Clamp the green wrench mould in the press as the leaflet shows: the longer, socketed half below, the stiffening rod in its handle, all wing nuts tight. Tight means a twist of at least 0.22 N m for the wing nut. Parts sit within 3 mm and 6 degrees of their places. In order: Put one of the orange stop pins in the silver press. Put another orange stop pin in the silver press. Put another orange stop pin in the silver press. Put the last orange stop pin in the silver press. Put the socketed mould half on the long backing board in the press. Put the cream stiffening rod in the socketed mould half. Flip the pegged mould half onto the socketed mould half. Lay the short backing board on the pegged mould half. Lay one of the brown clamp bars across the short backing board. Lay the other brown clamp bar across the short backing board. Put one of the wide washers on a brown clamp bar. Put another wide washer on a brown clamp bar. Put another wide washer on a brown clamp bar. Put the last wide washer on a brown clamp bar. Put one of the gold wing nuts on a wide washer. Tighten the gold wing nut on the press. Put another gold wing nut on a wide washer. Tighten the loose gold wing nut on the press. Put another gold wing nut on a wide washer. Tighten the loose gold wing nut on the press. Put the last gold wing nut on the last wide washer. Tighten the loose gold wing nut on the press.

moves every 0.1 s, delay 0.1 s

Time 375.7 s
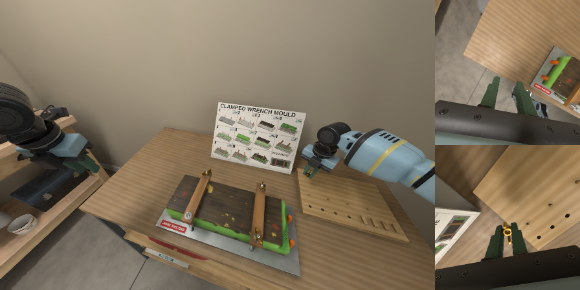C540 R596624347500600501565500424015e623566275 L409583318500598520600500499030e359551251 E500540

R469451488499486500500
R462457486500483500500
R455465484500480501500e493486510
R450476481499477501500
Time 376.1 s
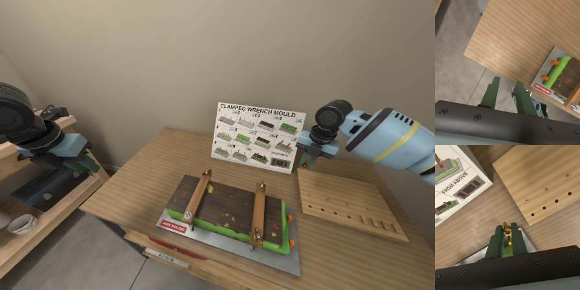C540 R581604342501600501581500442015e623559277 L409583318500598520600500499030e359551251 E500540

R446486479499475500500
R444494479499474500500
R443498479499474500500
R443500478500474501500e474500519
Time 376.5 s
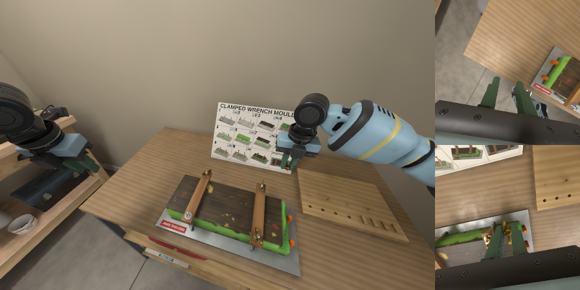C540 R557598333501600500597499476015e616557283 L409583318500598520600500499030e359551251 E500540

R443500478500474501500
R444500479500474501500
R444501478499474500500
R444500479500475500500
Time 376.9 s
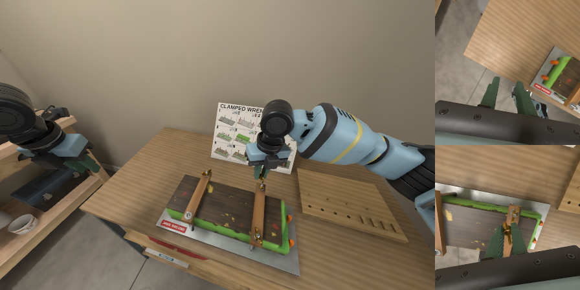C540 R529598322500600500598500521015e599559295 L409583318500598520600500499030e359551252 E500540

R444500479500475501500e458498518
R444500478500474501500
R444500479500474500500
R445502479500475500500
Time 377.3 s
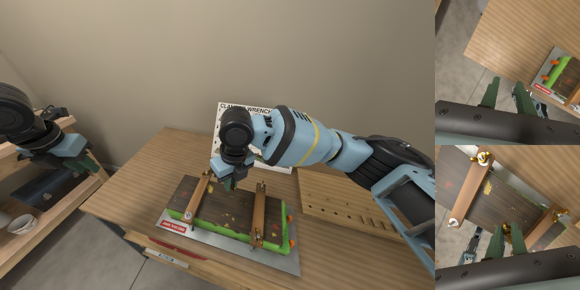C540 R507598314500600500585500553015e584558300 L409583318500598520600500499030e359551251 E500540

R446504479500475501500
R452504482500478501500
R460504485500482500500
R473503490500488500500
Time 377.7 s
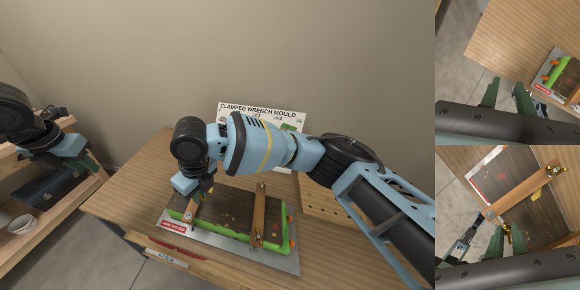C540 R485600306500600500561500579015e563558303 L409583318500598520600500499030e359551251 E500540

R484502494500492501500
R494501497
hold
R500500500
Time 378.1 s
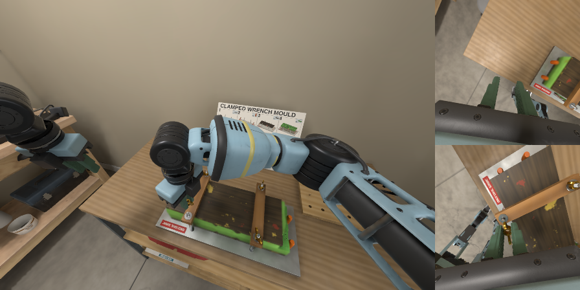C540 R479601303500600500552500585015e555558303 L409583318500598520600500499030e359551251 E500540

hold
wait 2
R500504498
R499509496
R498514495e499504499
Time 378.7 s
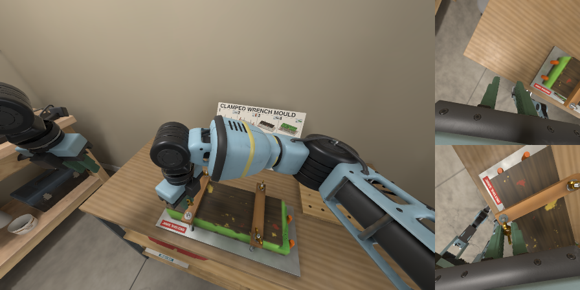C540 R478602303500600500553500585015e554560303 L409583318500598521600500499030e359551251 E500540

R498516494
R499514495
R499511498
R500508500
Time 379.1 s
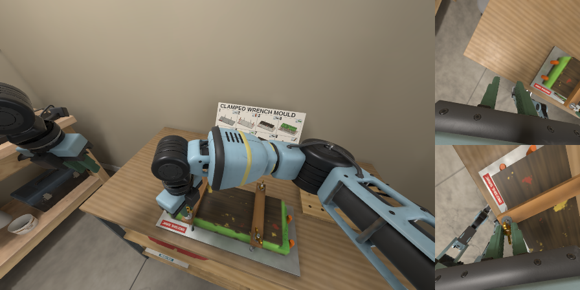C540 R478608301500600500553500585015e554562302 L409583318500598520600500499030e359551252 E500540

R500506500
R500503500
hold
hold
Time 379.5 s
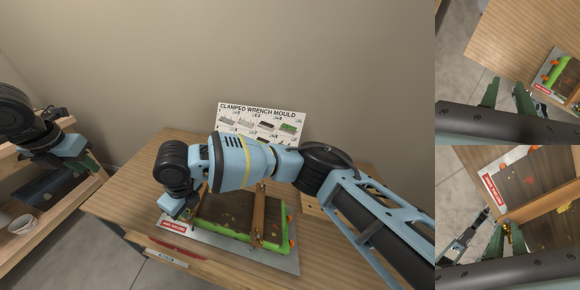C540 R477610301500600500553500585015e554563302 L409583318500598520600500499030e359551251 E500540

R500502500
R499502501
R500502500
R501501499
hold
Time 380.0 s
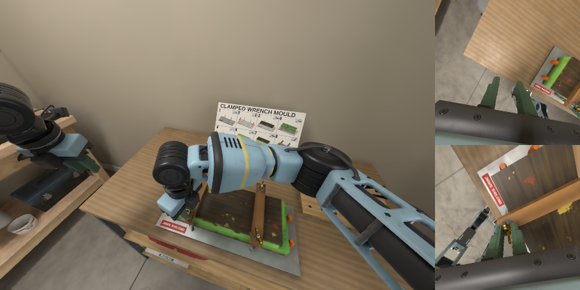C540 R477611301500600500553500585015e554563302 L409583318500598520600500499030e359551251 E500540

R502499499
hold
R502499500
R502500501
R501500501
hold
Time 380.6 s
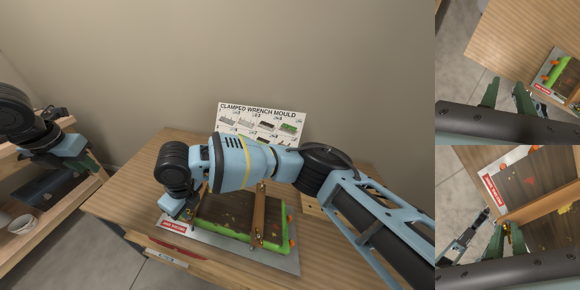C540 R477611301499600500552501585015e555563302 L409583318501598521600500499030e359551252 E500540

R501500500
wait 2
R501503500
R501506500
R501507500
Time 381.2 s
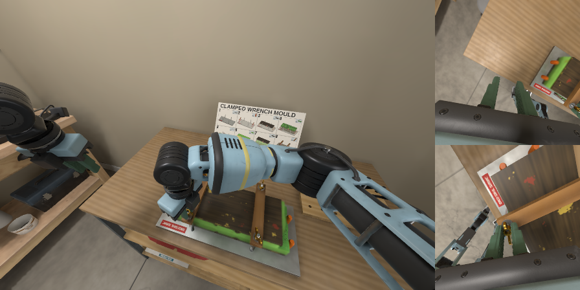C540 R477612301499600500553500585015e554564302 L409583318500598521600500499030e359551252 E500540

R500506500500500500539
R498500497
R496493494
R495492492
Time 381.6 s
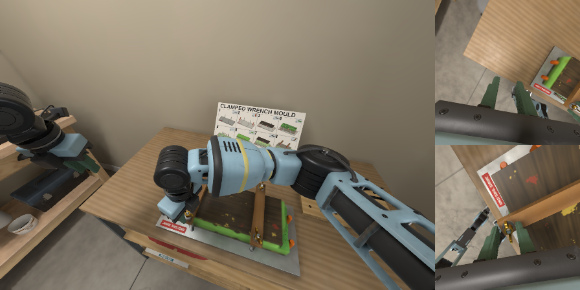C540 R477613300499600500553500585038e554565302 L409583318500598520600500499030e359551251 E500540

R497495491500499500500
R506498487500495500500
R514499483500490500500
R509500481500488500500
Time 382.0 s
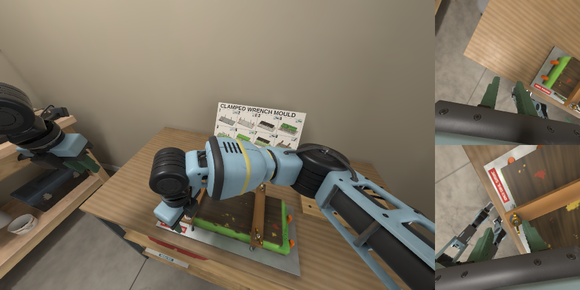C540 R478611295499600500548500588054e554564302 L409583318501598520600500499030e359551251 E500540

R496500482500488500500
R483500488500488499500
R476500496500488499500
R478500508500488500500
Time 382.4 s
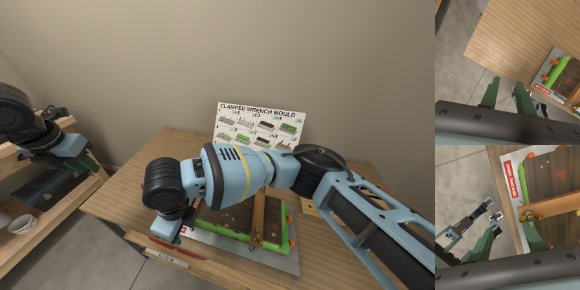C540 R475611289500600501531499595054e552564302 L409583318500598520600500499030e359551251 E500540

R485500517500488501500
R500501520500488500500
R513501518500488500500
R525501512500488501500
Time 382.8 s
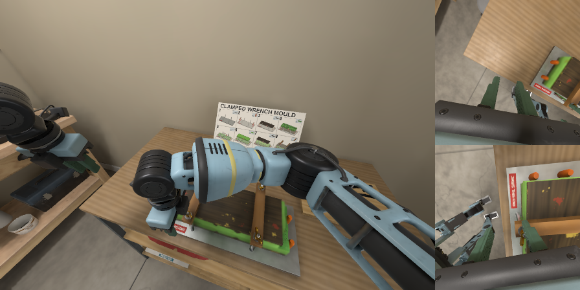C540 R472611296500600500513500599053e547563301 L409583318500598521600500499030e359551252 E500540

R531500503500488500500e531497504
R529501493500489499500e526497503
R521501484500489500500
R505500480500488500500
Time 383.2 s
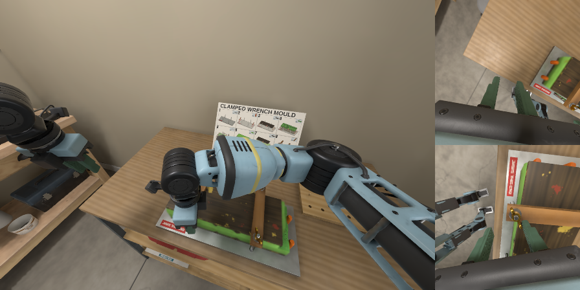C540 R483611295499600500495500600054e558562302 L409583318500598520600500499030e359551251 E500540

R491499481500488499500
R480500487500488500500
R475500496500488500500
R479500508500488500500
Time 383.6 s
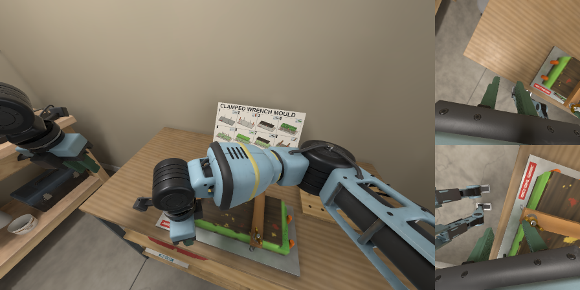C540 R478611289500600500477500597054e555562302 L409583318500598521600500499030e359551251 E500540

R489500518500488500500
R504500522500488501500
R516500522500488501500
R526501517501488500500
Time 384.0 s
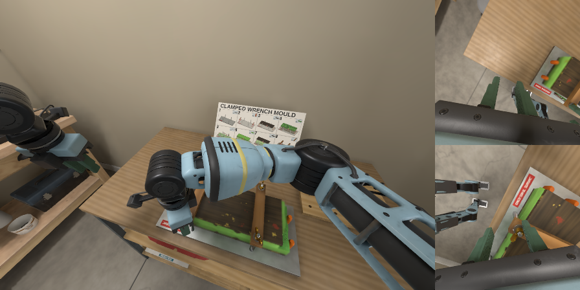C540 R476611296500600500459500591054e552561302 L409583318500598521600500499030e359551252 E500540

R530501508501489500500
R525500495500489500500
R515500485500488500500
R501500480500488499500
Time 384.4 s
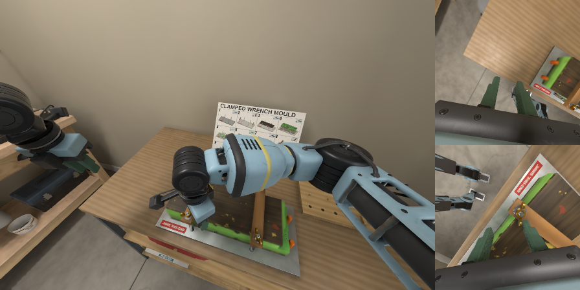C540 R487611297499600500444499583054e563561303 L409583318500598520600500499030e359551251 E500540

R489500479500489499500
R480500486500489500500
R477500496500488500500
R483501510500488500500e486494500
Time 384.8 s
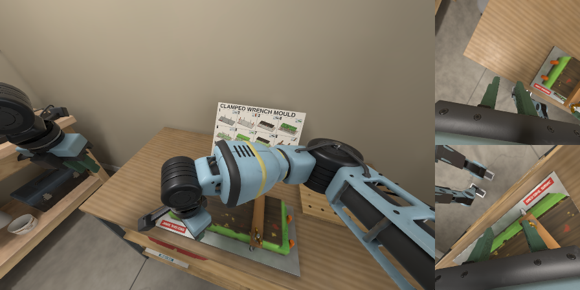C540 R482611291500600501430499572054e559561303 L409583318500598520600500499030e359551252 E500540

R492501521500487501500
R504500527500488501500
R514500527500488500500
R522500520500489500500
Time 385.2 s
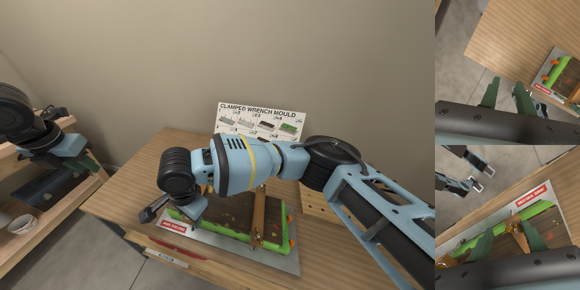C540 R480612299499600500418499557054e557559303 L409583318500598521600500499030e359551252 E500540

R525500508500489500500
R519500493500488500500
R512500483500488500500
R500501477500488500500
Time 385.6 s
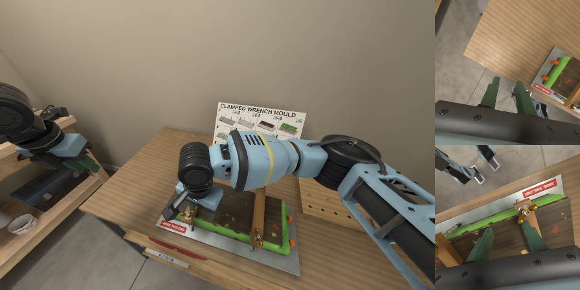C540 R489612299499600500408499539054e567559303 L409583318501598521600500499030e359551251 E500540

R490501478500488499500
R482500486500488499500
R479500499500488500500
R485500514499488500500
